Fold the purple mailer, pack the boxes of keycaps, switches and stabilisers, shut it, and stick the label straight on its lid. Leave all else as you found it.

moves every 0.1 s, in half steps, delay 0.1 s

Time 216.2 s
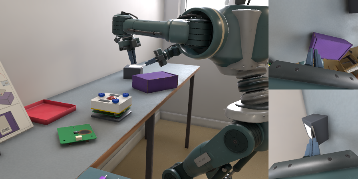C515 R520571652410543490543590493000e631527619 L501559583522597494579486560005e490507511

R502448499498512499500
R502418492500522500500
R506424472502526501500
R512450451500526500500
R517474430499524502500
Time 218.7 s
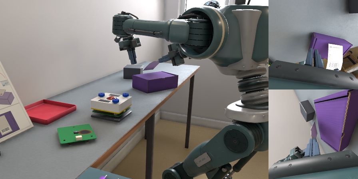C515 R537556587429542556525590464000e605488609 L504559585520598493579488560014e493507515

R504526499 L560510544496502507500
R507528490 L561510542496502505500
R511534482 L559510541496502505500
R513536483 L550514535496500507500
R510536486 L542520526496500507500
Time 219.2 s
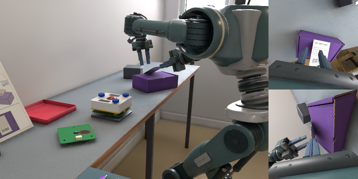C515 R540564585429542556525590464000e601495608 L520562597515598489580494559037e506507529

R507536490 L533536515496502505500
R504532493 L525546507496502505500
R503520497 L514534502
hold
L500500500500500500500
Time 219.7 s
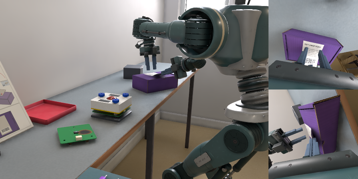C515 R541571583429542556525590464000e598501607 L526570600510599486581500559037e511511533

R500500500
hold
L502502501
R500500500 L502518499
L503534497
R500498500 L501538498
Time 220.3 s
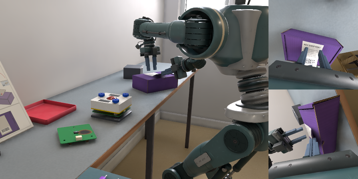C515 R541571583429542556525590464000e598501607 L527572600510598486581500559037e511513533

R500496500501500498510 L500528500
R500496500500498500509 L500522500
hold
hold
R500500500
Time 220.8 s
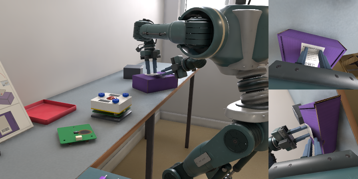C515 R541571583428542556525590465008e598500607 L527574599509599486581501559037e511513533

R507496496
R516492488
R519488485
R522488489
R533486522501492498500e547478526
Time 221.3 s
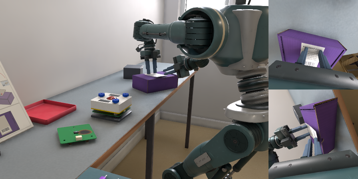C515 R545568580428542556525590464008e598499607 L527574599509599486581501559037e511513533

R545488556501482498500e609474555 L501518498
R543488576500476500500e656480564 L504504493
R531488581500476500540e678488554 L510490486500500500500
R520484584500476500540e686494533 L521488469509500505500
R515484587500476500540e682510511 L528492458516500511500
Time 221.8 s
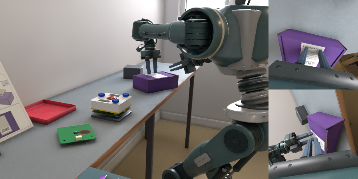C515 R554565595420543543531590469018e636495620 L528574598509599487581501559037e507511530

R514486591500476500538e668522493 L523512463512500508500e463486469
R515486596500476500500e636518480 L513528483505500504500
R515486596500476500500e600508476 L503524497
R513488589500476500500e572510479 L502514499
R509494558 L506500493
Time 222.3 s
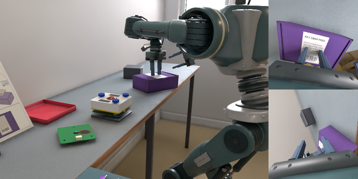C515 R557561619413542525537590477061e669498616 L532575592503600495581500559037e502510526

R504498524498494499500 L511486484
L522482467506500502500
L531492455510500507500
L527514464509500507500
L513530483
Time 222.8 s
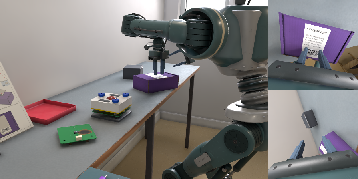C515 R558560624412542520538590478061e670499616 L538573585500600499581500558037e498507521

L503526497
L500510500
L497482497
L491450495498500499534
L472436488
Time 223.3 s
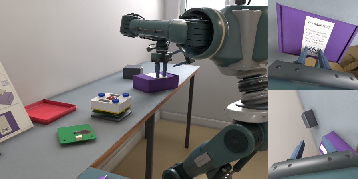C515 R558561624412542520538590478061e670499616 L538573583500600500581500559037e497505520

L453446474
L431462464501500498500
L420464459
L415466455
L413466453
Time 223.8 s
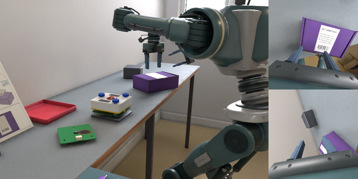C515 R557561624412542520538590478061e670499616 L522561575500600500581500559071e488500505

L415466455
L419468457
L447478473
L480492488
L498500499
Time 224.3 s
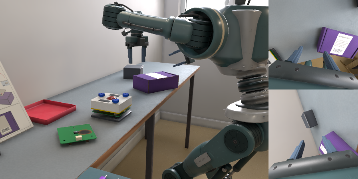C515 R557561624412542520538590478061e670499616 L504553565501600500581499559071e483499493

hold
hold
hold
hold
hold
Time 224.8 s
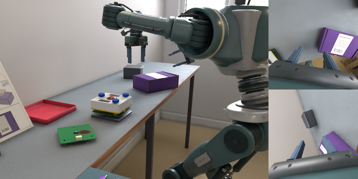C515 R558561624412542521538590478061e670499616 L504553565500600500581500559071e483499493

hold
hold
hold
hold
hold
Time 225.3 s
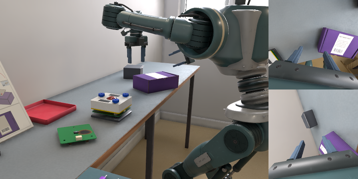C515 R558561624412542521538590478061e670499616 L504553565500600500581500559071e483499493

done
